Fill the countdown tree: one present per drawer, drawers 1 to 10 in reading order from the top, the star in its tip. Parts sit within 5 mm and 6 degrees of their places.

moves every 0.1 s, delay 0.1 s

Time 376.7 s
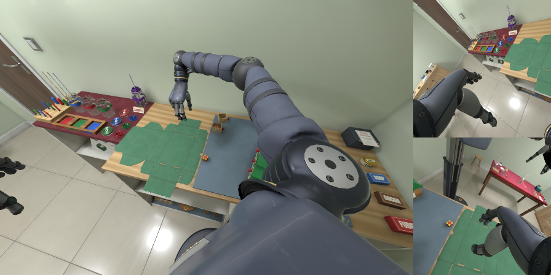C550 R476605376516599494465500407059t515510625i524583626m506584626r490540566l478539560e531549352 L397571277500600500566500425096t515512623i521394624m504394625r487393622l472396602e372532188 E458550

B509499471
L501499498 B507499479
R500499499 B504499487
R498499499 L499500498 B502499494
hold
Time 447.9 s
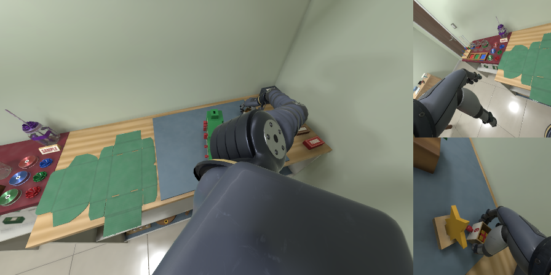C553 R570659424510598515417500556047t515515625i524577625m507577625r490541566l479539560e572581335 L386570231500600500591500459096t515512623i521394624m504394625r487393622l472396602e401531140 E434552

Rt501517497i499494499m500495498r500500497l500500498
Rt503528493i498489498m499489496l501500497
R500498500t503529492i498486497m499487496r500500497
R499494500t502530492i499482497m499483496r500500497l501501497
R494488501500501500500e506497495
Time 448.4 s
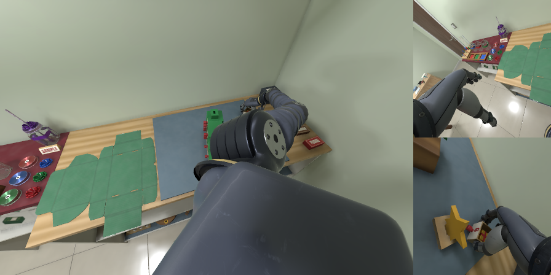C553 R570659424510598515417500556044t515518624i523577625m506577625r490540563l479539557e572581335 L386570231500600500591500459096t515512623i521394624m504394625r487393622l472396602e401531140 E434552

R486482503r500500497l500500498e508494494
R475475505500502499500t502528493i498484497m500485496r500501497l500500498
R463471505500503498500t502525494i498487497m500487496l500500498
R458470500500505498500t501523495i499488498m500489497r500501497l500501498
R461470493499508498500t501521496l500501498
